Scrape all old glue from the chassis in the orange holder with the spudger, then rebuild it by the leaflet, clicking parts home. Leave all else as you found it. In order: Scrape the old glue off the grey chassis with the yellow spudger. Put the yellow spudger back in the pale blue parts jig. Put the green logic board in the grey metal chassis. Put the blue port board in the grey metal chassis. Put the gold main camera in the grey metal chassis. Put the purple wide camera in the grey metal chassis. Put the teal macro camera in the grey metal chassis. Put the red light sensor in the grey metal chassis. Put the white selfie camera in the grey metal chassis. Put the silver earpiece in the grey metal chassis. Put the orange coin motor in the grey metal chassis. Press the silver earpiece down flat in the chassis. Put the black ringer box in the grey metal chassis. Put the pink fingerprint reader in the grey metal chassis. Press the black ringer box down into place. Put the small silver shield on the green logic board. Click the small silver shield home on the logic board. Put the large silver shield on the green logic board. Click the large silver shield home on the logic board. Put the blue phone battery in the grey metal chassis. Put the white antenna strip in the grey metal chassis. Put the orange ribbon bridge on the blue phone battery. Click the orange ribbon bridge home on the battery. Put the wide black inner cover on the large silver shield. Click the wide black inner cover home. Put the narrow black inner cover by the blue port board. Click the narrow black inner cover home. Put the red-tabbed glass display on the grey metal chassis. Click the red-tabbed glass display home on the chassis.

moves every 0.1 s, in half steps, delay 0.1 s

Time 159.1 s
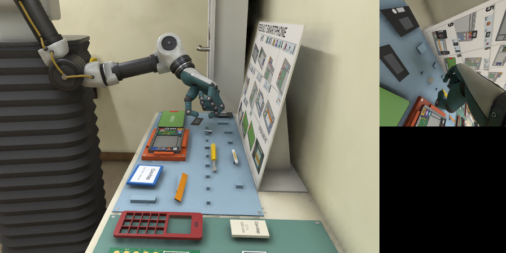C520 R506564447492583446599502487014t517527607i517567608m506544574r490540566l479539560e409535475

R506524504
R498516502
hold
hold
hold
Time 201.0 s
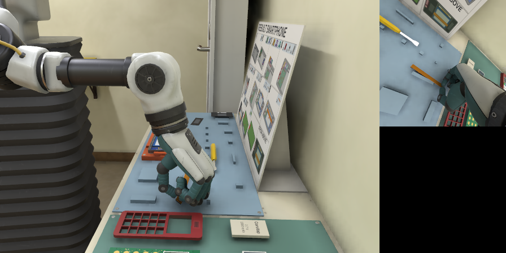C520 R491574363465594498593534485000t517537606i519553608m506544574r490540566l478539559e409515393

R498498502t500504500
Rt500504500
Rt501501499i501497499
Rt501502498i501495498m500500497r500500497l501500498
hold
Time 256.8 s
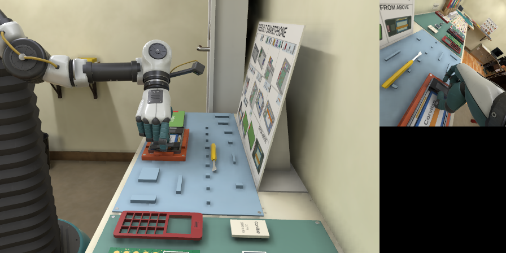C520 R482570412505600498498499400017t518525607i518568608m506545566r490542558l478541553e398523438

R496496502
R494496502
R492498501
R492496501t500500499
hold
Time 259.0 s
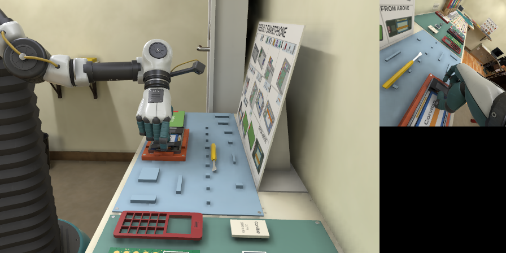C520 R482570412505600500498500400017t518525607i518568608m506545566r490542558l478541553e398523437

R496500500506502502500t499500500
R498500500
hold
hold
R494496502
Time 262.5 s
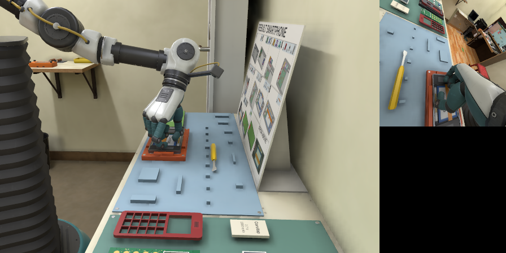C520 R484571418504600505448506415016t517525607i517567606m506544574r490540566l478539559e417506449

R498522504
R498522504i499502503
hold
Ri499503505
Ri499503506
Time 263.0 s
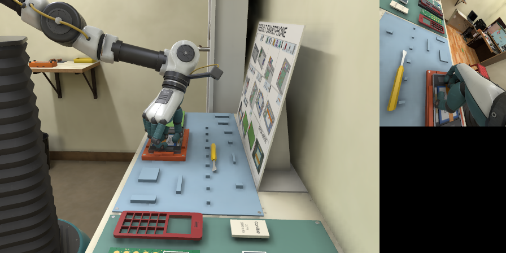C520 R484572418504600504447505415016t517525607i518567604m506544574r490540566l478539559e418503450

Ri499504507
hold
hold
R498510504i499505506
R498496504
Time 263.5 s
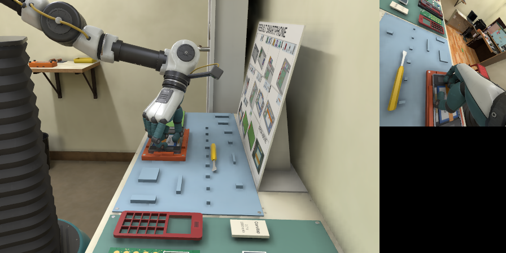C520 R484571418504600504447505415016t517525607i517568607m506544574r490540566l478539559e418504450

R498470504502498502500i499505506
R497446508500500502500i499505504
R496442532496500502500i500500499
R494460559492500504500i501497496
R494478561494500504500i501496496
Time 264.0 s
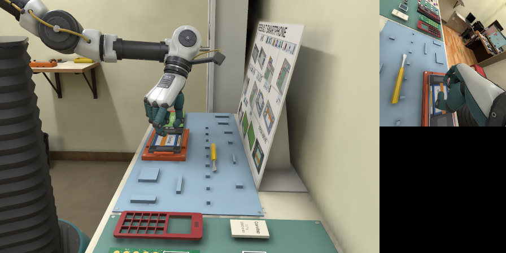C520 R484563422502600502447503415018t517525607i516572611m506544574r490540566l478539559e416507449

R497490542496500502500
R497496520i500499499
hold
hold
hold
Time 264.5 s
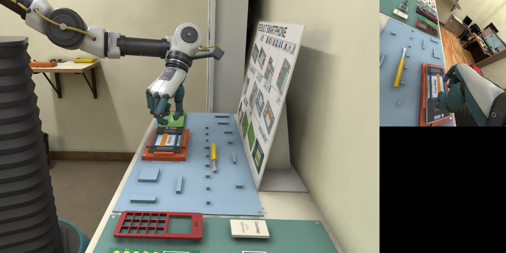C520 R484561430501600500447500415016t517525607i517568608m506544574r490540566l478539559e417505456

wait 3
R496496500
hold
hold
Rt500500501i500501502m500500501
R496496502t501495508i500509510m499501511
Rt501482517i501523517m498513534
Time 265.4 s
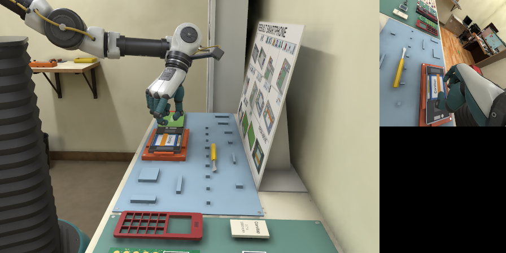C520 R484561430501600500447500415017t517525607i517569610m506543575r490540566l478539559e416506456

Rt500470515i503531513m499543547
R496496500t498470507i506525504m501557536
Ri506513499m502547515
Rt498491499m501525502
hold
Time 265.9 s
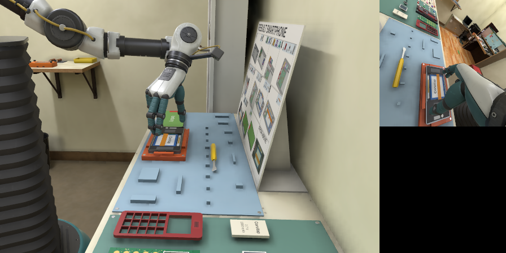C520 R484561430501600500447500415096t516490623i523605624m506601626r490540566l478539559e416506455

hold
hold
R497496514500488500500t500509501i500491501m500496499
R496496530500474500500
R495496546500458500500t500507501m500495500
R496496556500444500500m500499500
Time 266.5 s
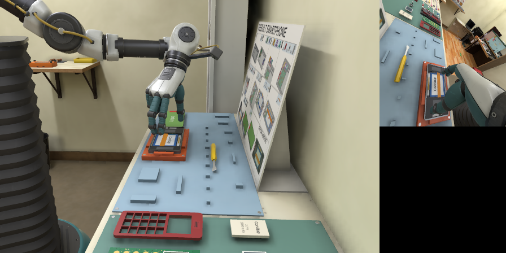C520 R484561434500600500459500409089t515496624i524597625m506602625r490540566l478539559e412512457

R496498558500434500500m500495500
R496498556500430500500
R495496552500430500500
R497496550500430498500
R497498550500430498500
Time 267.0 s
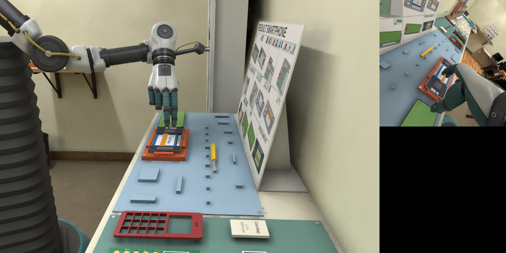C520 R483561448500600500519500402085t515497624i524597625m506597625r490540566l478539559e397524461

R495498550500430500500
R497496550500430500500
R497496550500430500500
R497498550500428500500
R495498552502428500500
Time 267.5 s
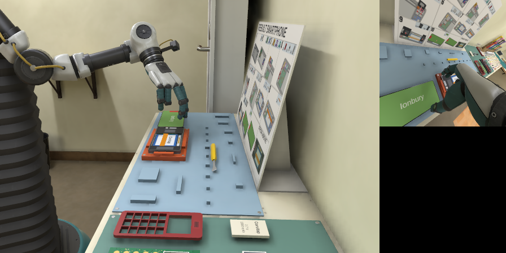C520 R483561462500600500575500434085t515497624i524597625m506597625r490540566l478539559e386531461

R496496556502430500500
R496498556500432500500
R497508550500440498500
R497520540500450498500
R498526524500470500500
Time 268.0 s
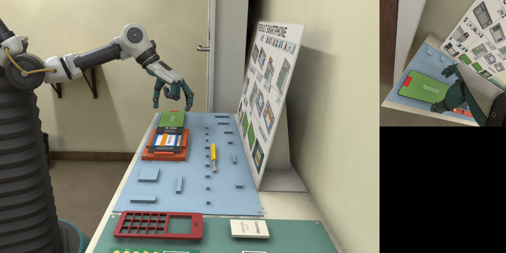C520 R483563476500600500599500489085t515497624i524597625m506597625r490540566l478539559e382534461

R499526508500488500500
R498514502
R496504500
hold
hold
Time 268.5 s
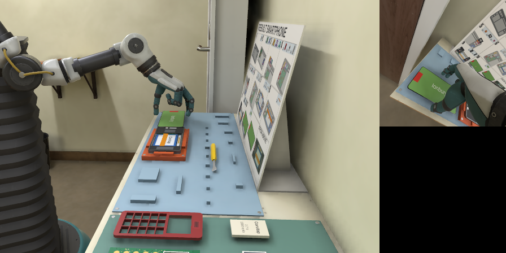C520 R482567478500600500600500498085t515497624i524597625m506597625r490540566l478539559e381534460

hold
hold
R500496500
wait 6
R498506500
R498516498
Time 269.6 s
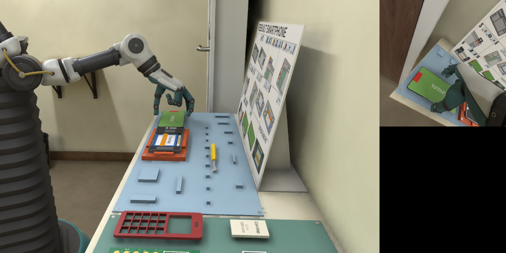C520 R483567477500600500600500498085t515497624i524597625m506597625r490540566l478539559e382534460

R498516498
R498508500
R498504500
R498502500
R498500500
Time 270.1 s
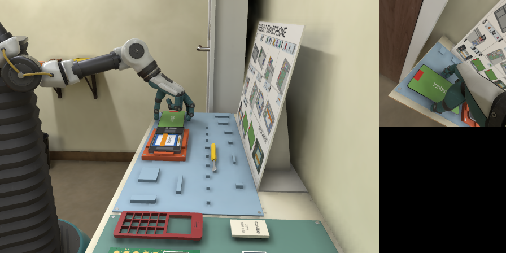C520 R483571477500600500600500498085t515497624i524597625m506597625r490540566l478539559e381534460

Rt500505500i500494500m500494500
hold
Ri500494500m500494500
Rt500504500i500494500m500495500
Rt499500500i500494500m500495500
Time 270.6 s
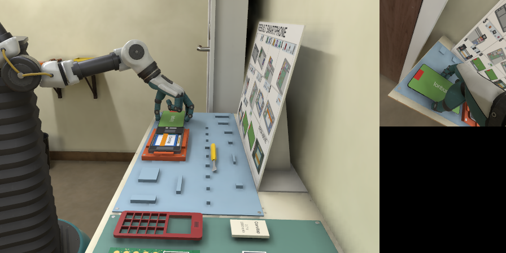C520 R483572477500600500600500498075t515501624i524591625m506591625r490540566l478539559e381534460

Rt500501500i500499500m501500500
Rt500506500i500499500m500499500r500500499l501500499
Rr500500497l501500498
Ri500497500m500498500l501500497
R498496502r500500497
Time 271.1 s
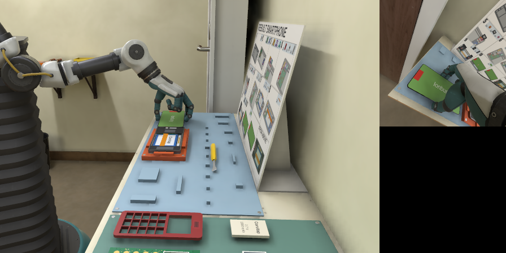C520 R483572477500600500600500498073t515502624i524590625m506590625r490540564l479539557e381534460

Rr500501498l500501498
Rt501505501r500501498
hold
R498494502
R498482502
R498466496
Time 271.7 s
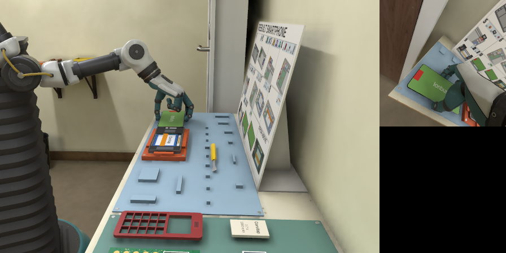C520 R483571477500600500600500498073t516502625i524589625m506590625r490541561l479540555e381534460

R496452476
R497450450
R497466422500502502500
R498486400
R499496390500502500500
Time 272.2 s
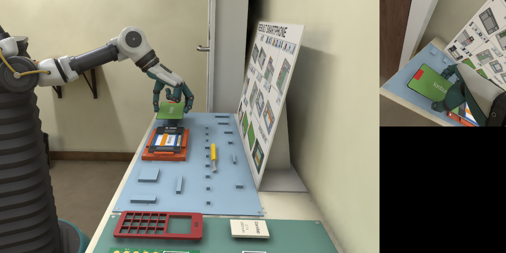C520 R483562464500600500600500497073t516502625i524589625m506590625r490541561l479540555e383534445

R499496392
R497494394
R496496402500502500500
R497502414
R498508434
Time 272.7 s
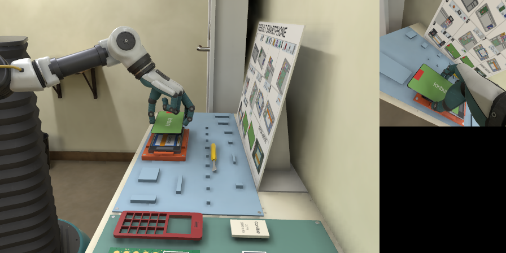C520 R483562436500600500600500496073t516502625i524589625m506590625r490541561l479540555e381527417

R499514460
R499518484
hold
R498502502
hold
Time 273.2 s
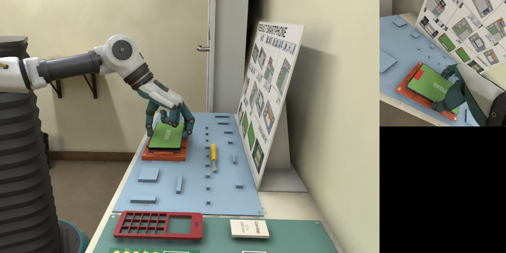C520 R483566428499600500600501496073t516502625i524589625m506590625r490541561l479540555e380525413

hold
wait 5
R500496502
hold
hold
R498496502
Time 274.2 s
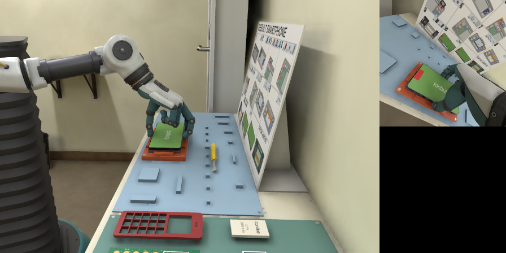C520 R483566428500600500600500496073t516502625i524589625m506590625r490541561l479540555e380525413

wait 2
R498498504498500500500
R498500504496502502500
R500500504496502502500
hold
R498498500498500500500
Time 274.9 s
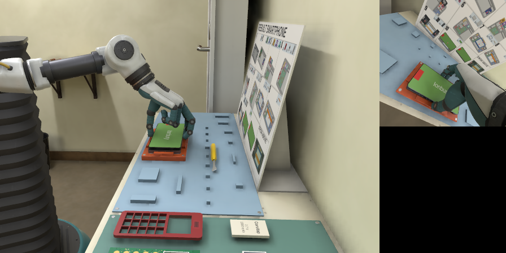C520 R483567429499600498600501495073t516502625i524589625m506590625r490541561l479540555e381526415

R498498500
hold
hold
Rt500504500i500498500
Rt500501500i500499500m500499500
Rt500499500i500501500m500501500
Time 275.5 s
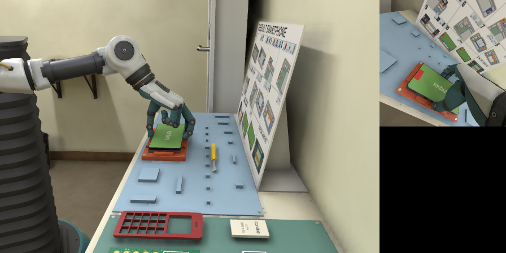C520 R483567429498600498600501495074t516501624i524589625m506590625r490541561l479540555e381526416

Rt500497500i500503500m500504500
Rt500497500i500504500
Rt500498500i500505500m500504500r500500501
Rt500501500r500500502l500500502
Ri500501500
Rr500500502
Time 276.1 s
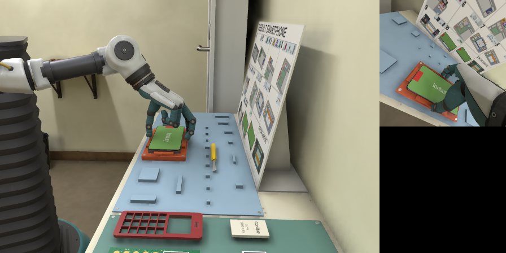C520 R483567429498600498600501495082t515498624i524595625m506595625r490541562l479540556e381526416

Rr500500502l500500502
Rr500500502
R498494502r500500502
R494484502500500504500l500499501
R486472501501500508500
R466476502503500514500
R448490503505500520500
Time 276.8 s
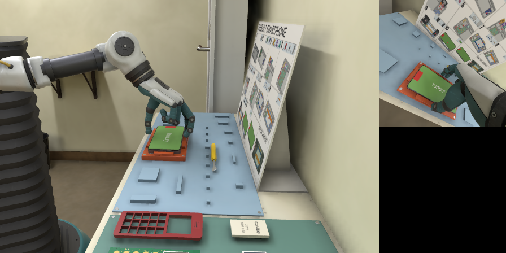C520 R481564429495600498600505495080t516499624i524595625m506595625r490541566l478539559e381525413

R448496503503500520500l501500500
R462496502503500512500
R480498503500500506500
R492502503
R498510502
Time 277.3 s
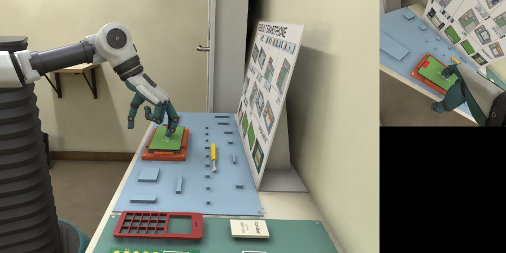C520 R471563429483599501598517495080t516499624i524595625m506595625r490541566l479539559e378523408

R500518502
R498522502
R496528500m500502501
R496532500
R496532500501500508500i500503501m501503502
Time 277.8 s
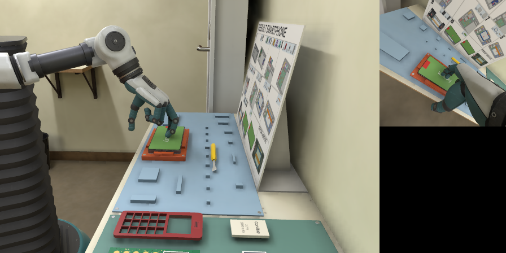C520 R472565430487599500599513495078t516499624i524593625m506592624r490541566l479539559e377524409

hold
Rm501505501
Ri501506500m501506501
Ri501507499
Rm501506501
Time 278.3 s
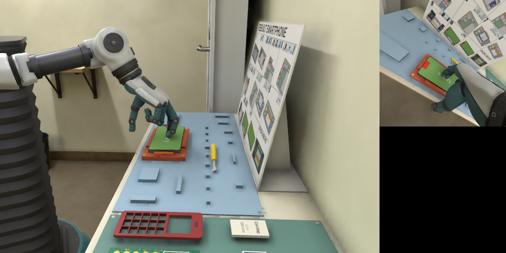C520 R472565430489599501599512495078t516500624i523591626m506593625r490541566l479539559e377524409

Ri501508498m501506501
R494530500i501509498m501507501
R494518500
R492500501
R487470509501500508500i500501500m500507501
R477442521500500500500i500496501m500506501
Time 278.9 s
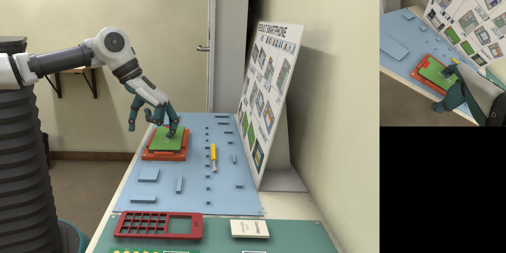C520 R471564430485599500599515495084t516500624i524600624m507597626r490541566l479539559e377523407

R464424538499500488500i500495501m500499500
R451426549499500482500m500496500
R453438547499500484500m500495499
R464454538501500490500
R476470528502500494500
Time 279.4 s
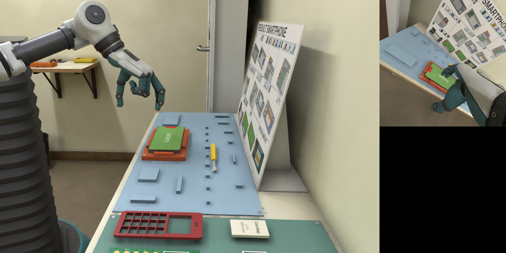C520 R462547439497600500600503495081t515500624i524595625m507595625r490541566l479539559e371523404

R485480519500500496500
R493488510
hold
hold
hold
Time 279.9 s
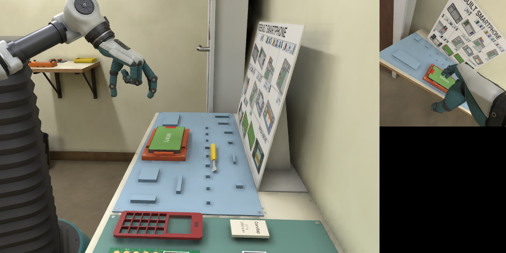C520 R459544442500600500600500495081t515500624i524595625m507595625r490541566l479539559e369525405

hold
R500498504
R500500504
R500500504
hold
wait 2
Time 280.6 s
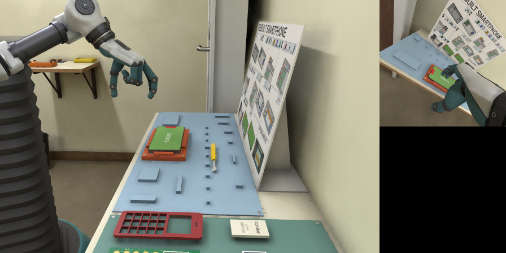C520 R459544442500600500600500495081t515500624i524595625m507595625r490541566l479539559e369525406

hold
hold
hold
hold
hold
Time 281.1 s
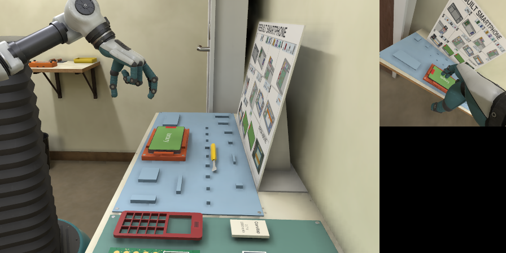C520 R459544442500600500600500495081t515500624i524595625m507595625r490541566l479539559e369525406

hold
hold
hold
hold
hold
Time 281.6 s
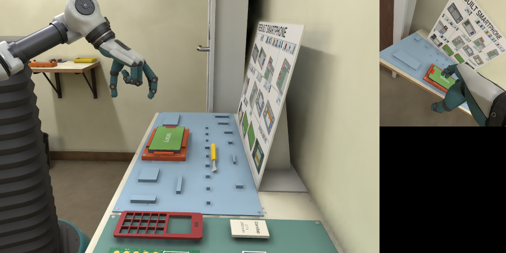C520 R459544442500600500600500495081t515500624i524595625m507595625r490541566l479539559e369525406

done
